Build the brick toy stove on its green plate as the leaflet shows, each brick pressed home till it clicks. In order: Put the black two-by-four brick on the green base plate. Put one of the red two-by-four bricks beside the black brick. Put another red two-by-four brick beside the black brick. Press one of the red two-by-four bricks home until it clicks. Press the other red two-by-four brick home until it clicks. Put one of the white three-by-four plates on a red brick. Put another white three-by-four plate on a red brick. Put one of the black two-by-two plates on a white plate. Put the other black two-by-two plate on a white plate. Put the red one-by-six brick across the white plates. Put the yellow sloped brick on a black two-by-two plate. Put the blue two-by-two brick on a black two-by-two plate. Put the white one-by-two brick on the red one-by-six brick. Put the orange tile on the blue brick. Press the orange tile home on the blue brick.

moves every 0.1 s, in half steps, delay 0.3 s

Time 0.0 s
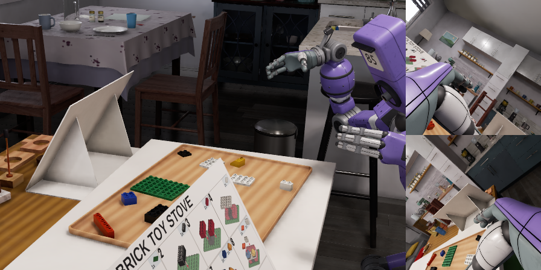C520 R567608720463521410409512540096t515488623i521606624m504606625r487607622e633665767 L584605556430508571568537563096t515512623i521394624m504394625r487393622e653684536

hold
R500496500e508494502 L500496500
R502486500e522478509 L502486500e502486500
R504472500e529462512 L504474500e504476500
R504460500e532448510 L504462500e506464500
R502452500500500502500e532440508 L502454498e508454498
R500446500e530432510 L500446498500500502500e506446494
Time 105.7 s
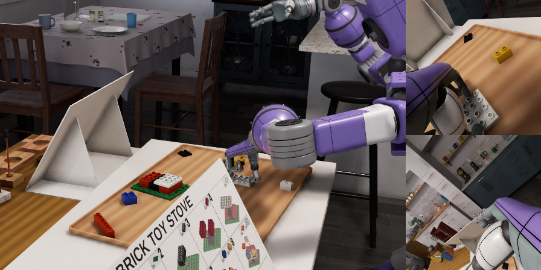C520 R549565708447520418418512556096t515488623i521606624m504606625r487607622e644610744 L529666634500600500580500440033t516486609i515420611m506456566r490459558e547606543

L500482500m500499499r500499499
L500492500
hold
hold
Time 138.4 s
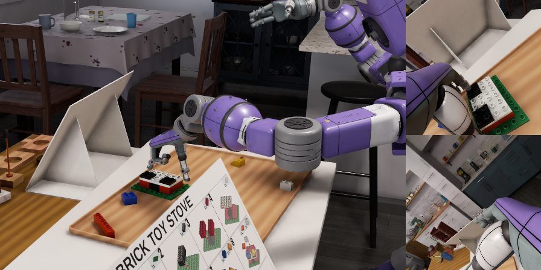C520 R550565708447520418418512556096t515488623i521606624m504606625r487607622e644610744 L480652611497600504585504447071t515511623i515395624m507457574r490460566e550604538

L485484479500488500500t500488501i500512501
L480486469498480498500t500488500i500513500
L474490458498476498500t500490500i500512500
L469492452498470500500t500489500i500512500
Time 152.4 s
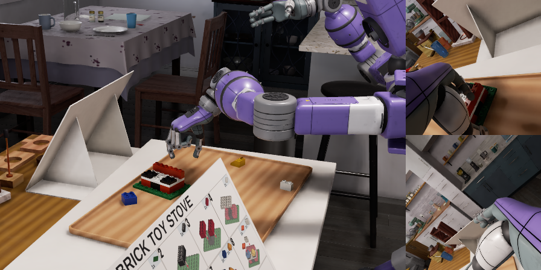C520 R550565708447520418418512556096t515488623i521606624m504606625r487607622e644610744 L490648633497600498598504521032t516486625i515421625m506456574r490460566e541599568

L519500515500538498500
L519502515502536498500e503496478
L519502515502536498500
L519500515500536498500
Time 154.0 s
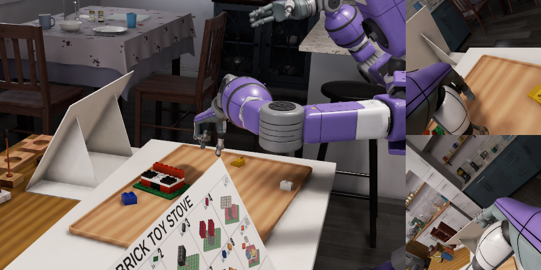C520 R550565708447520418418512556096t515488623i521606624m504606625r487607622e644610744 L508648647498600501561502420032t516486625i515421625m506456574r490460566e543601554

L519504517500538498500
L521506517500538498500e497504516
L521504515500538500500
L519502515500536500500
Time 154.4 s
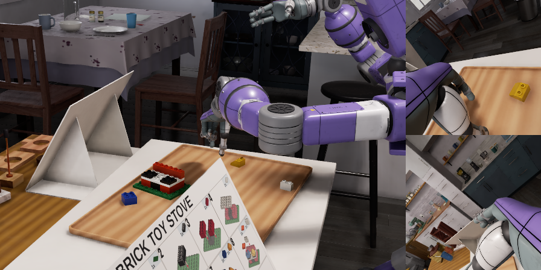C520 R550565708447520418418512556096t515488623i521606624m504606625r487607622e644610744 L513649651499600501536501407032t516486625i515421625m506456574r490460566e543602556

L521504517500536500500
L519506517500538500500
L519506515500538500500
L521506515500538500500
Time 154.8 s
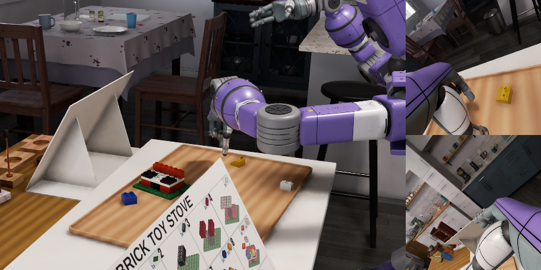C520 R550565708447521418418512556096t515488623i521606624m504606625r487607622e644610744 L517650654500600501508501400032t516486625i515421625m506456574r490460566e542604559

L521506517500536500500
L519506517500536500500
L519508515500538500500e498502538
L519510515500536500500
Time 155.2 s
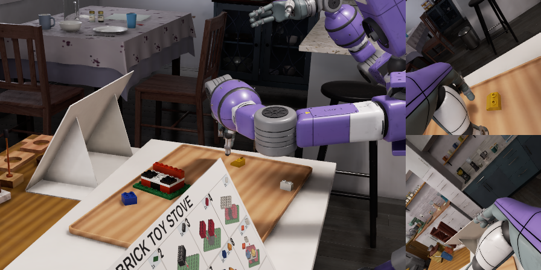C520 R550565708447521418418512556096t515488623i521606624m504606625r487607622e644610744 L522651658500600501480501402032t516486625i515421625m506456574r490460566e541607565

L521510517500536500500
L517514515498530500500
L513516511498524500500
L508518504500514500500
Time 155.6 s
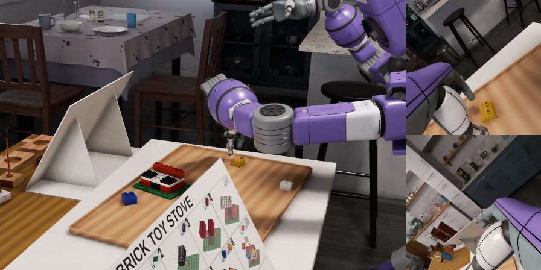C520 R550565708447521418418512556096t515488623i521606624m504606625r487607622e644610744 L526653661500600501453500412032t516486625i515421625m506456574r490460566e541608573

L502516502
L500510500
L500502500500500500500
L500500500
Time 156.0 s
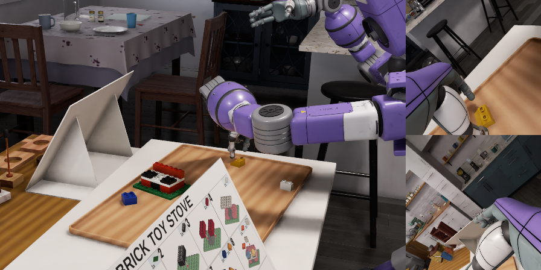C520 R550565708447521418418512556096t515488623i521606624m504606625r487607622e644610744 L529657663500600500440500420032t516486625i515421625m506456574r490460566e542610579

hold
L500502500t500497500i500502500
L500508500t500495500i500505500
L502516500
L502520500t499495500i499504500
L500520500t499495500i499504500
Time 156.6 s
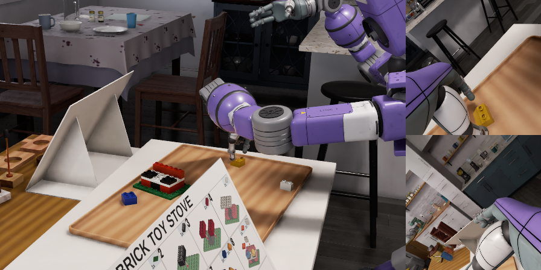C520 R550565708447520418418512556096t515488623i521606624m504606625r487607622e644610744 L529658663500600500440500420030t516484625i515422625m506456574r490460566e542611579

L500514500i500504500
L500508500t500495500i500505500
Lt500495500i500505500
Lt500495500i500505500
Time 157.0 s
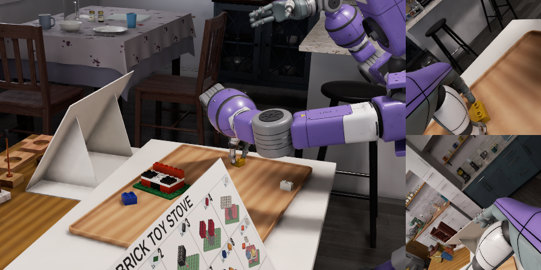C520 R550565708447520418418512556096t515488623i521606624m504606625r487607622e644610744 L529662663500600500440500420022t515478625i515427625m506456574r490460566e542613580

Lt500499500i500501500
Lt501493498i501507498m500500499r500500499
Lt501486496i502513496m500500497r500500497
Lt501482495i502517495
L500494500m500500497r500500497
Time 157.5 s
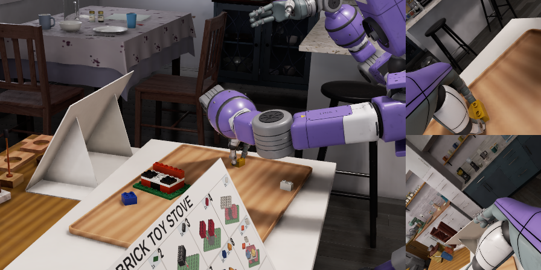C520 R550565708447520418418512556096t515488623i521606624m504606625r487607622e644610744 L529662663500600500440500420017t515475625i515431626m506456574r490460566e543614580

L500484500t502483495m500500497r500500497
L500474500m500500497
L500470500m500500497r500499497
L500474500e496480498
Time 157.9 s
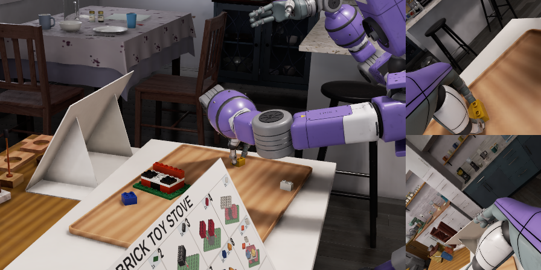C520 R550565708447520418418512556096t515488623i521606624m504606625r487607622e644610744 L529662663500600500440500420014t515473624i515432625m506456571r490460563e542614580

L500480500m500500497r500499497
hold
Lm500500497r500499498
hold
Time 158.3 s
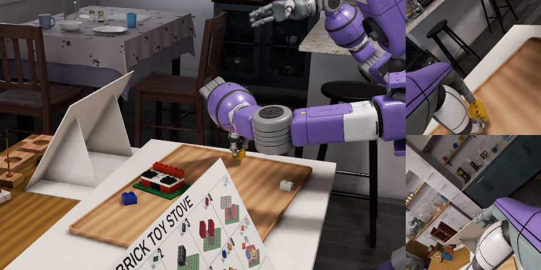C520 R550565708447520418418512556096t515488623i521606624m504606625r487607622e644610744 L529656663500600500440500420014t515473624i515432625m506456567r490459559e542610579

hold
L498494498500494500500m500499499r500499499
L494486496500488500500
L489484489500480500500
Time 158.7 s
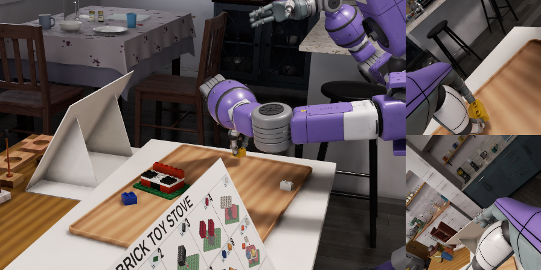C520 R550565708447520418418512556096t515488623i521606624m504606625r487607622e644610744 L529655663500600500440500420014t515473624i515432625m506456564r490458556e542610579

L487488485500474500500
L483490483500470500500
L481488481500466498500
L481490479500464500500
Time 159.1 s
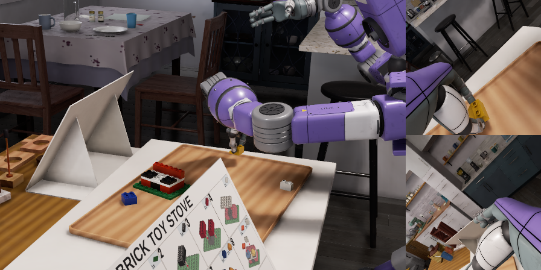C520 R550565708447520418418512556096t515488623i521606624m504606625r487607622e644610744 L527652662500600500450500413015t515473624i515432625m506455563r490457556e541608576

L481492479500464500500
L481492479500464500500e502484462
L481492479500466500500e502480466
L481494479500466500500
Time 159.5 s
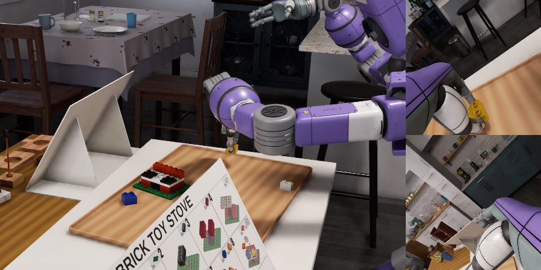C520 R550565708447520418418512556096t515488623i521606624m504606625r487607622e644610744 L523650657500600500474500403015t515473624i515432625m506455563r490457556e541607568

L479494479500464500500
L479494479500462500500
L479494479500462500500
L481494479500464500500t501484496
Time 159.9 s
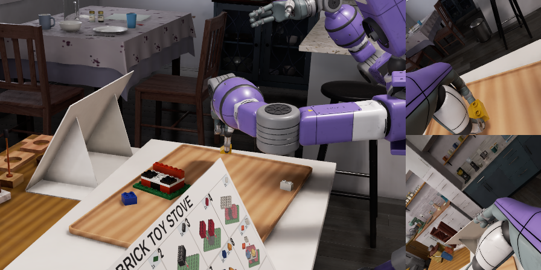C520 R550565708447520418418512556096t515488623i521606624m504606625r487607622e644610744 L519649653500600501501501400015t515473624i515432625m506455563r490457556e542604560

L481494481500464500500
L481496481498464500500
L481496479498464500500e503484488
L479496479500464500500e503484488
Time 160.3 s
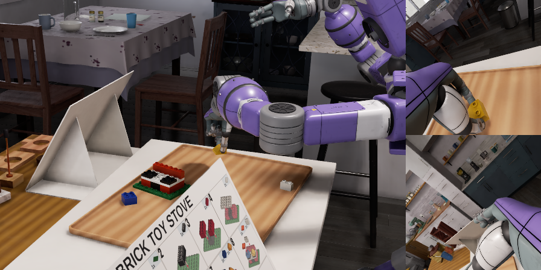C520 R550565708447520418418512556096t515488623i521606624m504606625r487607622e644610744 L514647648500600501529501404015t515473624i515432625m506455563r490457556e543602554

L479494479500464500500
L481496479500462500500
L481496479500462502500
L481496479500464502500
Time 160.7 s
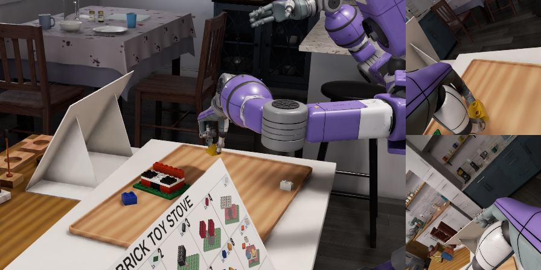C520 R550565708447520418418512556096t515488623i521606624m504606625r487607622e644610744 L510646644500600501553500415015t515473624i515432625m506455563r490457556e544599551

L481496481500464500500
L481498481500464500500
L481498481500464500500
L481498479500466500500
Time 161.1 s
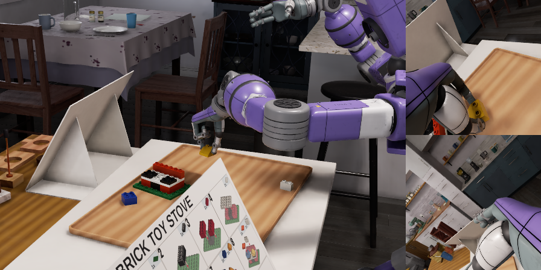C520 R550565708447520418418512556096t515488623i521606624m504606625r487607622e644610744 L506645639499600501575501434015t515473624i515432625m506455563r490457556e544598549

L481498479498464500500e498490508
L481498479498464500500t500483495e497488510
L481496481500464502500
L481498481500464500500
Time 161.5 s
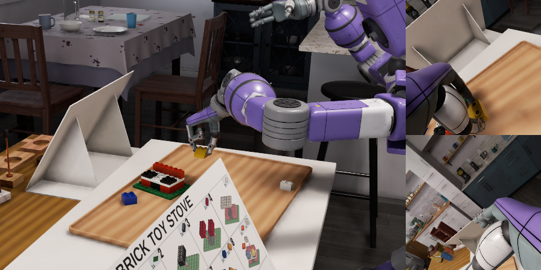C520 R550565708447520418418512556096t515488623i521606624m504606625r487607622e644610744 L501645635499600501590501457015t515473624i515432625m506455563r490457556e544598550

L481500481500464500500
L481500479500464500500
L481498479498464500500
L481498481498464500500
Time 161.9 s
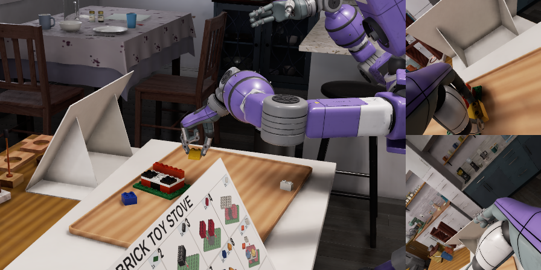C520 R550565708447521418418512556096t515488623i521606624m504606625r487607622e644610744 L497644630499600501599501483015t514473624i515432625m506455563r490457556e544596552

L481500481500464502500
L481500479500466502500e495494520
L481500479500464500500e495492522
L481500481500464500500
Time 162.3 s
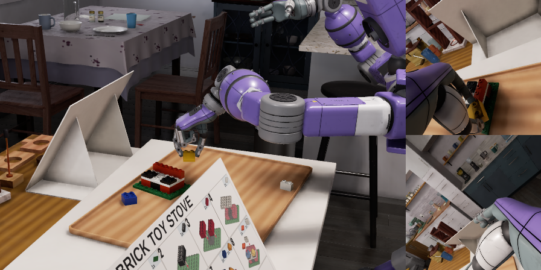C520 R550565708447520418418512556096t515488623i521606624m504606625r487607622e644610744 L493644626499600501599501511015t514473624i515432625m506455563r490457556e543596555

L481502481498464500500
L481502481498464500500
L481504481500464502500
L483504479500466502500t503483496
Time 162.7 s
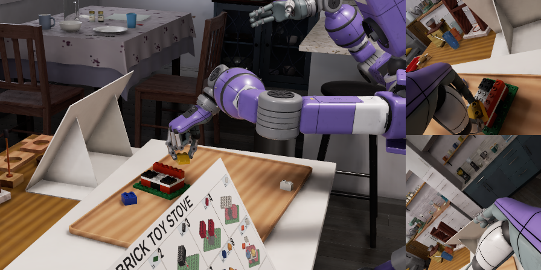C520 R550565708447520418418512556096t515488623i521606624m504606625r487607622e644610744 L488644621498600501593501538015t514473624i515432625m506455563r490457556e542596559

L481506479500466500500
L481508481500464500500
L481510481498464500500
L485516483498470500500e498502528
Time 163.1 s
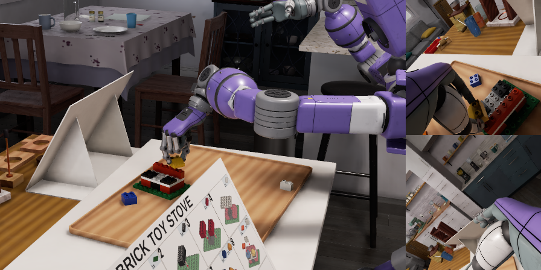C520 R550565708447521418418512556096t515488623i521606624m504606625r487607622e644610744 L484645617498600500579502561015t514473624i515432625m506455563r490457556e541597564

L489522487500478502500
L494520494500488502500
L498516498
hold
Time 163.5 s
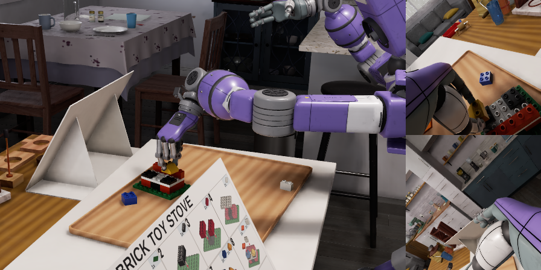C520 R550565708447521418418512556096t515488623i521606624m504606625r487607622e644610744 L480648613498600499561502579015t515473625i515432625m506455563r490457556e541598571

L500502502
hold
hold
L500502500
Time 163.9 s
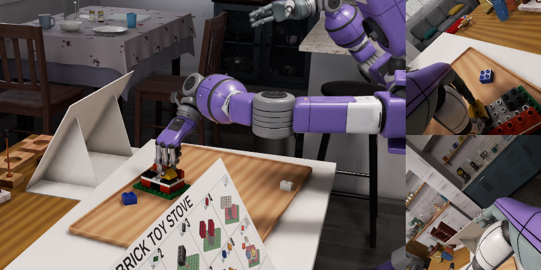C520 R550565708447521418418512556096t515488623i521606624m504606625r487607622e644610744 L480651612498600499559502581015t515473625i515432625m506455563r490457556e541600572

L498504500500502500500
L498506500
L500508498
L500508500
L500506500
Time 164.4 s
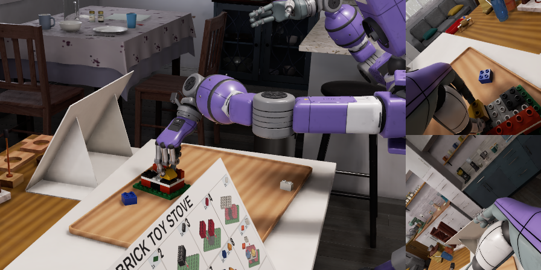C520 R550565708447520418418512556096t515488623i521606624m504606625r487607622e644610744 L480651612498600499559502580015t515473625i515432625m506455563r490457556e541600572

hold
L500508500
hold
hold
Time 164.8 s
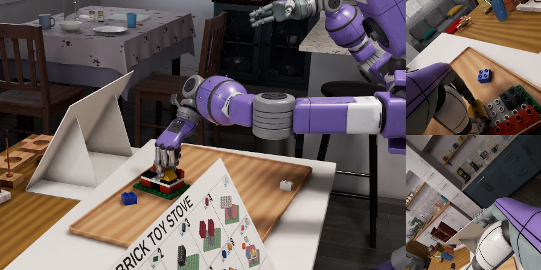C520 R550565708447520418418512556096t515488623i521606624m504606625r487607622e644610744 L479652612497600499559502580015t515473624i515432625m506455563r490457556e541600572

L502510500t501480494i503520495
L502514500t502474490i504526491
L502520498t503473490i505527490
L502524498t503473490i505529489
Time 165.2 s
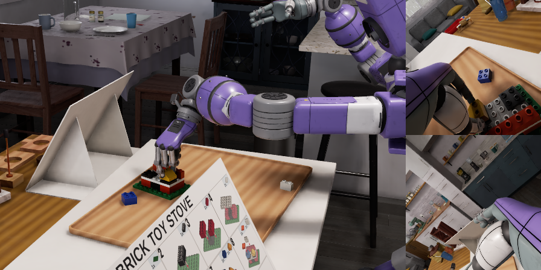C520 R550565708447520418418512556096t515488623i521606624m504606625r487607622e644610744 L479652612497600500559502580015t515473624i515432625m506455563r490457556e541600572

L502526498i505528490
L502528498i504528490
L502522498
L500522500
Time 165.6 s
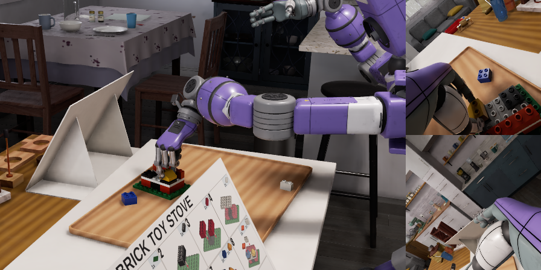C520 R550565708447520418418512556096t515488623i521606624m504606625r487607622e644610744 L480652612497600500559502580013t515472624i516432625m506455563r490457556e541601572

hold
hold
L500510500t502479494i503521494
L500500500t501493498i501508498
L500492500t500501500i500499500
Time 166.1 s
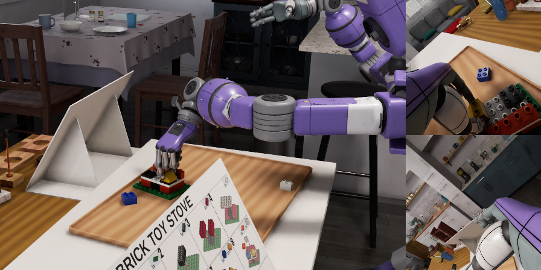C520 R550565708447520418418512556096t515488623i521606624m504606625r487607622e644610744 L480653612497600500559502580013t515472624i515432625m506455563r490457556e541601572

L502484500t500501500i500499500
L500470500t500501500i500499500
L500466500t500502500i500498500
L500476500
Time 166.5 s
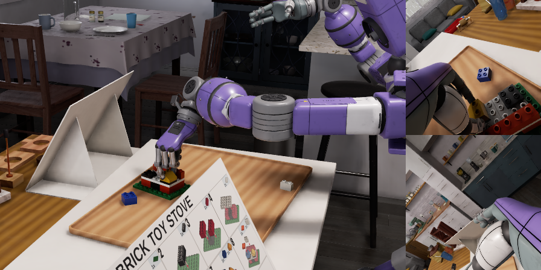C520 R549565708447521418418512556096t515488623i521606624m504606625r487607622e644610744 L480653612498600499560502580016t515473624i515431625m506455563r490457556e541601572

Lt500502500m500500501
Lt500503500m500501505r500502505
Lm500502507r500503506
L500500500t500504500i500498500m500501507r500502508
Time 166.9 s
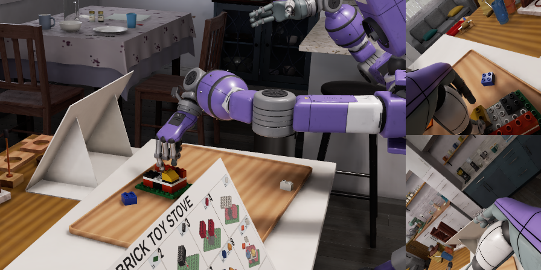C520 R550565708447520418418512556096t515488623i521606624m504606625r487607622e644610744 L480647612498600499559502580019t515475624i515428625m506455563r490457556e540598572

L494492496500504500500t500508500i500493500m500500506
L486486491500508498500m500499503r500500504
L477488485500514498500m500500503
L469496478500520500500e501488478
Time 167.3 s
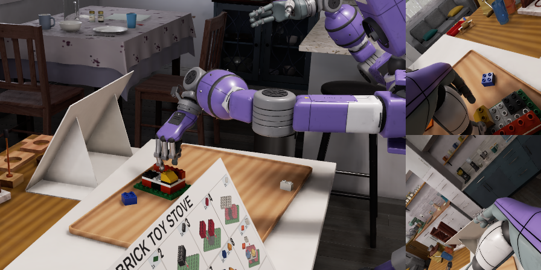C520 R550565708447520418418512556096t515488623i521606624m504606625r487607622e644610744 L480647612498600499559502580022t515479624i515427625m506457570r490460562e541598572

L460504472502526500500
L456510469502528498500
L454516467500530498500
L452520467500532500500
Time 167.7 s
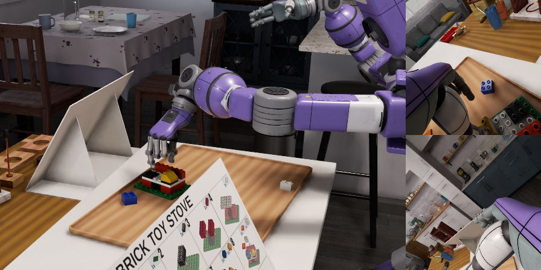C520 R550565708447520418418512556096t515488623i521606624m504606625r487607622e644610744 L475645609498600499568502574032t515485624i515421625m506457574r490460566e541596569

L454524469502530500500
L456530469502528500500
L463538474500524500500
L473538482500518500500
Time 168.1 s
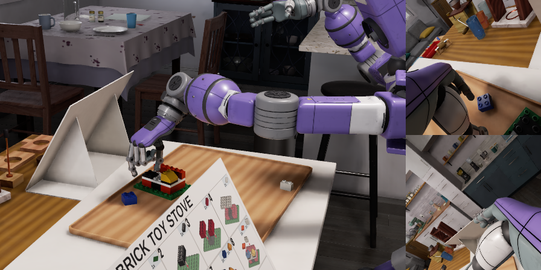C520 R550565708447520418418512556096t515488623i521606624m504606625r487607622e644610744 L465648602500600500583500556032t515486624i515421625m506457574r490460566e541598564

L486530491
L496516498
L500508500500500502500
hold
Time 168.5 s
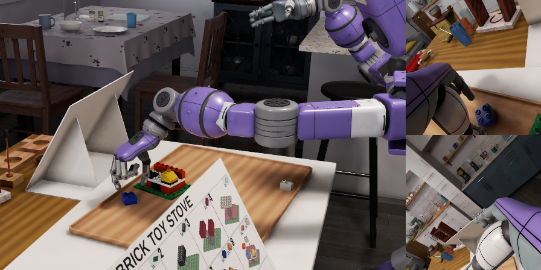C520 R550565708447521418418512556096t515488623i521606624m504606625r487607622e644610744 L457655597501600500592499540032t515486624i515421625m506457574r490460566e541602563

hold
hold
L500508502t500495500i500505500
L500516502
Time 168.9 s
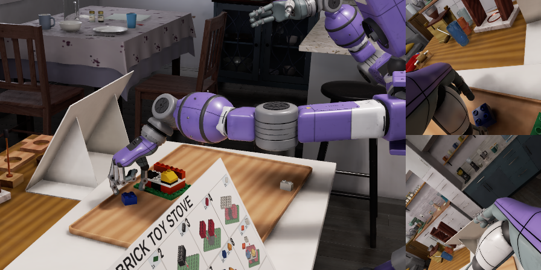C520 R550565708447521418418512556096t515488623i521606624m504606625r487607622e644610744 L456657596500600500592500539032t515486624i515421625m506457574r490460566e541603563

L500520502t500495500i500505500
L500518502t500496500i500505500
L500514500t500497500i500505500
L500508500t500497500i500505500
Lt500497500i500505500
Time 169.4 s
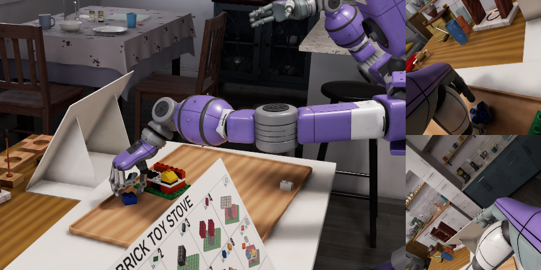C520 R550565708447520418418512556096t515488623i521606624m504606625r487607622e644610744 L456660597500600500592500540025t515481624i515425625m506457574r490460566e541605563

Lt500497500i500505500
Lt500496500i500505500
Lt500498500i500503500
Lt500492499i501509498m500500498r500500499
